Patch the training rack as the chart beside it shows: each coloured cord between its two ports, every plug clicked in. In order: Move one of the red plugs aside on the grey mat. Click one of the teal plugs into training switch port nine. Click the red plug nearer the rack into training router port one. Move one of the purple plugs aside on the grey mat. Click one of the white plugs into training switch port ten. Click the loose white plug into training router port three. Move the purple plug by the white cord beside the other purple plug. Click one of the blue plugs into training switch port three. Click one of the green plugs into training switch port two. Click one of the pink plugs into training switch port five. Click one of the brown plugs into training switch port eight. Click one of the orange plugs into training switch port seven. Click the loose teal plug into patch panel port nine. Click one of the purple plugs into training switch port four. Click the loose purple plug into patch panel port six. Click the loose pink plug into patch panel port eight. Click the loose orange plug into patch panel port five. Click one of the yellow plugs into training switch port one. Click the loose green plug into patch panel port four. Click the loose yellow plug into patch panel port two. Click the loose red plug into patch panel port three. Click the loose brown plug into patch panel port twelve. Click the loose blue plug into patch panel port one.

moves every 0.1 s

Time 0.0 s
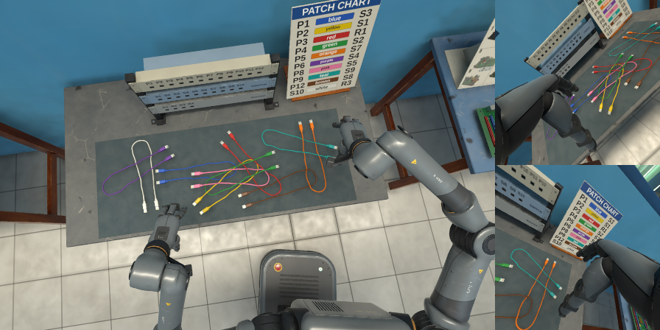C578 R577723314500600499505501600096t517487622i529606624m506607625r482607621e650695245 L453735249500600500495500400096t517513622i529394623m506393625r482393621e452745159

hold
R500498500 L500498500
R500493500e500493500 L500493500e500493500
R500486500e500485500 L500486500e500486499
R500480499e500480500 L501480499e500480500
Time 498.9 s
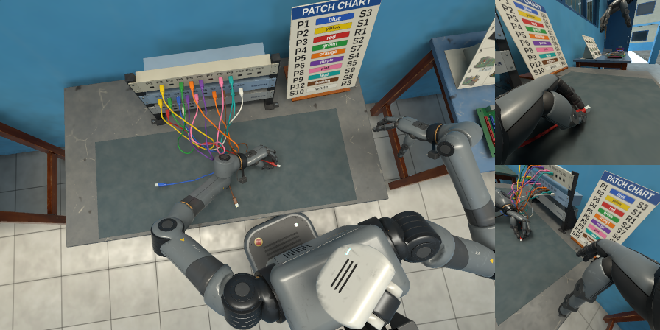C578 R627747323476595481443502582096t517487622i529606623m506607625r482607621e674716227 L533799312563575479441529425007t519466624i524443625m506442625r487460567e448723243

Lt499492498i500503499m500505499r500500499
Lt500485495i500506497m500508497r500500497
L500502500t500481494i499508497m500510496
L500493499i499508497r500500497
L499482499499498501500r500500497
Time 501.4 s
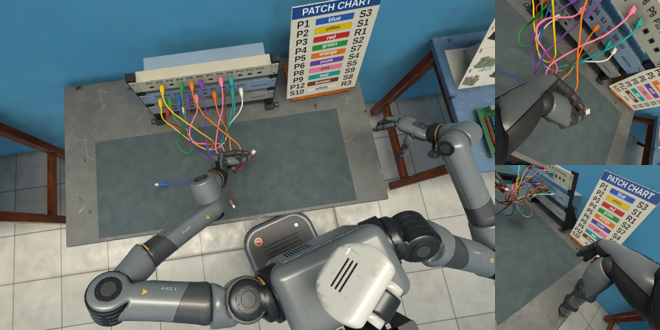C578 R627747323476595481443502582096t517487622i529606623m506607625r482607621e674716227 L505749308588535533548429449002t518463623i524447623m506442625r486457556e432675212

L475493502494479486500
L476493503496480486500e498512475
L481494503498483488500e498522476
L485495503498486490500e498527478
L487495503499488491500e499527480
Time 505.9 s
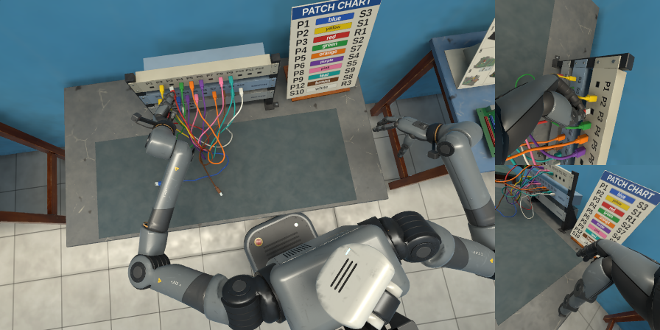C578 R627747323476595481443502582096t517487622i529606623m506607625r482607621e674716227 L444732355532512594550414494000t519462623i524448624m506441626r486457556e438720221

L500497507e506508507
L499498505e504506505
L499497504e502503503
Le501502502
hold
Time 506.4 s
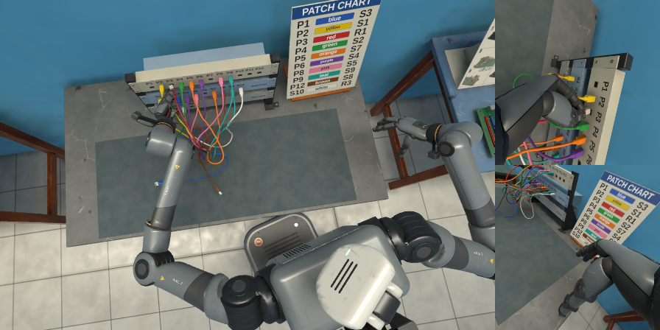C578 R626747323476595481443502582096t517487622i529606623m506607625r482607621e674716227 L443731357531511594550414494000t518462623i524448624m506441626r486457556e439724223

hold
hold
hold
L501496503500502501500
L501495503498503502500e501499504
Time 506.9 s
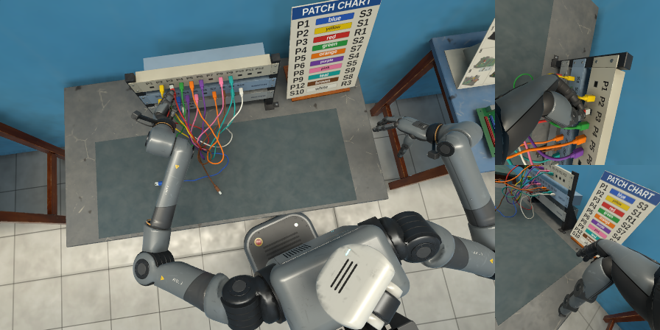C578 R626747323476595481443502582096t517487622i529606623m506607625r482607621e674716227 L443731357532513594551414494000t518462623i524448624m506441626r486457556e439723223

L501494503498503502500e503501506
L501494503498503501500e502501505
Le501500504
hold
L501495503501501501500
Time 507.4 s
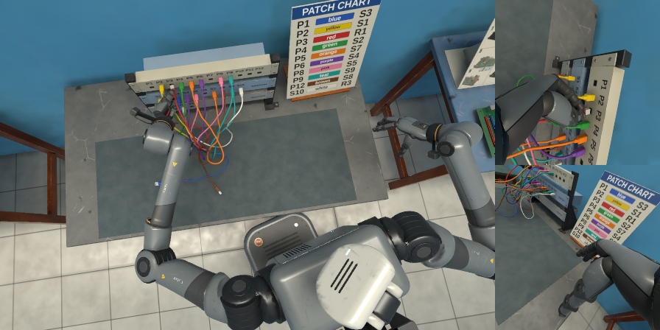C578 R626747323476595481443502582096t517487622i529606623m506607625r482607621e674716227 L444731357534516593551414496000t518462623i524448624m506441626r486457556e440724224

hold
hold
L501496503502499502500
L502495502502497502500e505508503
L503495502502496502500e508512505
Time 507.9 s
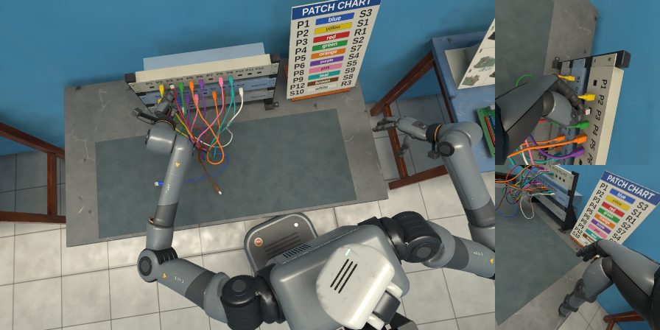C578 R626747323476595481443502582096t517487622i529606623m506607625r482607621e674716227 L444731357532516593552415496000t518461623i524448624m506441626r486457556e441726225

L502496502501496502500e507510504
Le504505503
hold
L500496501
hold
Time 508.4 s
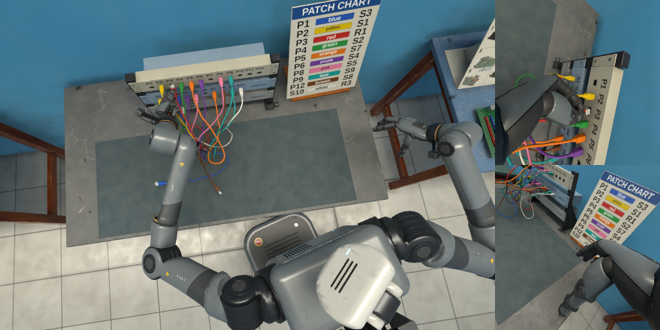C578 R627747323476595481443502582096t517487622i529606623m506607625r482607621e674716227 L444730357528516595553415498000t518461623i524448624m506441626r486457556e443729226

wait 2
L499497501
L498497501502500501500e504506501
Le506509502
L499498501501500500500
L499498502e505505504
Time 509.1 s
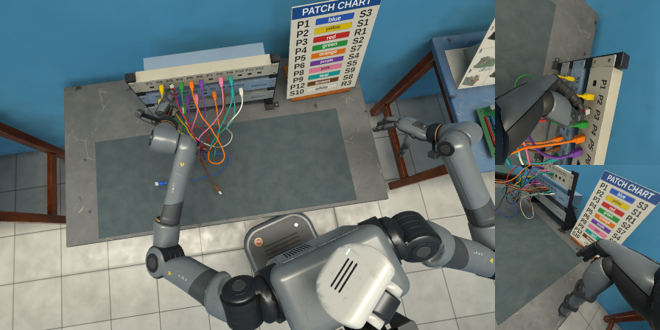C578 R627747323476595481443502582096t517487622i529606623m506607625r482607621e674716227 L444730357528515595553415498000t518461623i524448624m506441626r486457556e445731226

Le507507505
L500498503e507507505
L499498504e506505506
L499498505e506505506
L500497505e506505506
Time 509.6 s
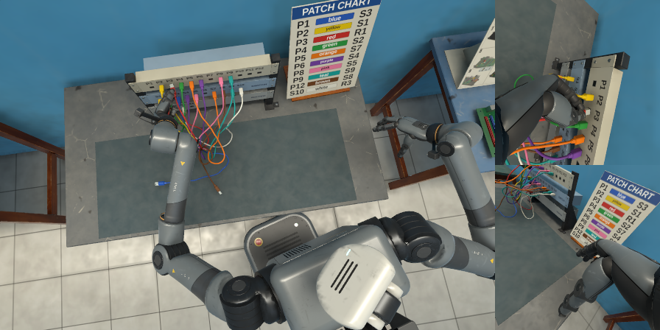C578 R626747323476595482443502582096t517487622i529606623m506607625r482607621e674716227 L444730357528515595553415498000t518462623i524448624m506441626r486457556e449735229

Le504502505
hold
hold
hold
L500498503e502502502
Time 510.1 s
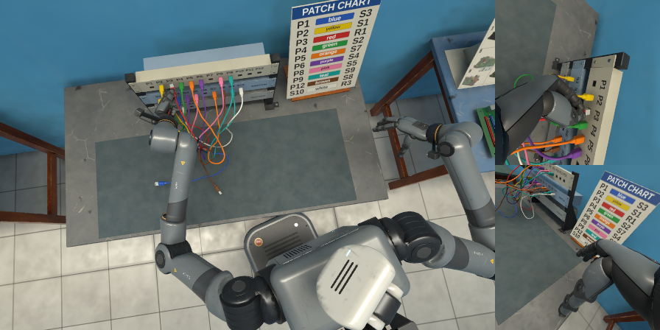C578 R626747323476595482443502582096t517487622i529606623m506607625r482607621e674716227 L444730357528515595553415498000t518461623i524448624m506441626r486457556e450736229

L500498501e505505502
L500499501e506506502
L500499501t501483494i500505498m500513494e506505502
L500499502e504503502
hold
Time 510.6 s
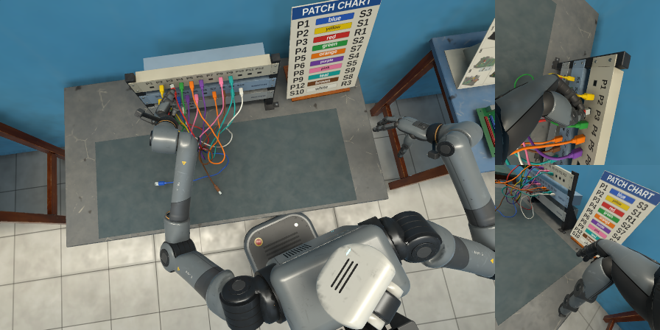C578 R627747323476595481443502582096t517487622i529606623m506607625r482607621e674716227 L444730357528515595553415498000t518461624i524448624m506441626r486457556e453739230

L500498504
hold
L500498504
L499498505
hold
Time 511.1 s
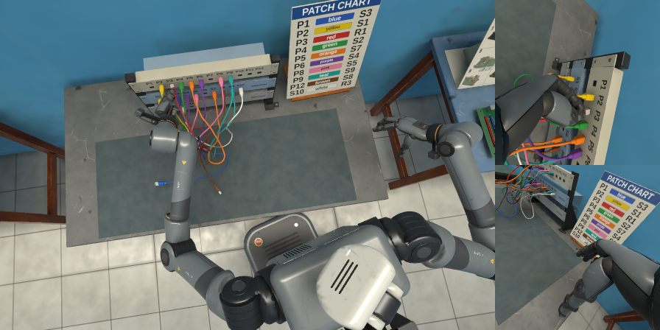C578 R627747323476595482443502582096t517487622i529606623m506607625r482607621e674716227 L444730358528515595553415498000t519461624i524448624m506441626r486457556e453739231

L500498504
hold
hold
hold
hold
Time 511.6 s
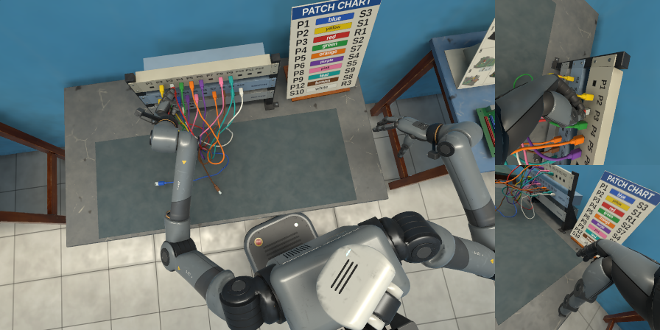C578 R626747323476595482443502582096t517487622i529606623m506607625r482607621e674716227 L444730358527515595553415498000t519461624i524448624m506441626r486457556e453739231

hold
L499498504
L499498505
hold
L499498505
L499498506
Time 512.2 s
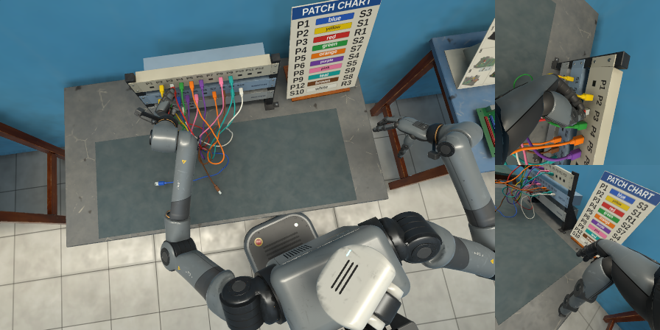C578 R627747323476595482443502582096t517487622i529606623m506607625r482607621e674716227 L444730358527515595553415498000t518461624i524448624m506441626r486457556e453739231

hold
hold
L500498504501496501500e507505506
L501498503501491501500e517512510
L501498504500488500500e522513513
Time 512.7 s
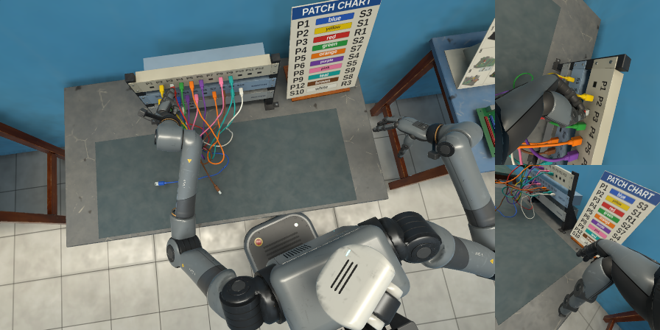C578 R627747323476595482443502582096t517487622i529606623m506607625r482607621e674716227 L444730358521515597554416501000t518461624i524449623m506441626r486457556e456741233

L501498504500487500500e524512515
L500498504501486501500e525511516
L499499504501486501500e525509516
R498500502 L498500504501488500500e520505513
L497500505501490500500e515502511
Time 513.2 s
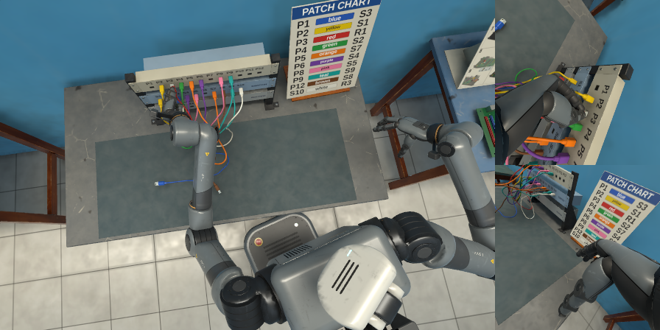C578 R627747323476595482443502582096t517487622i529606623m506607625r482607621e674716227 L444729359498515599552416514000t518461624i524451623m506442626r486457556e469747240

L496500505e512501509
L496500506e510501507
Le508501505
L497500504
R500501501 L498500504e505501504
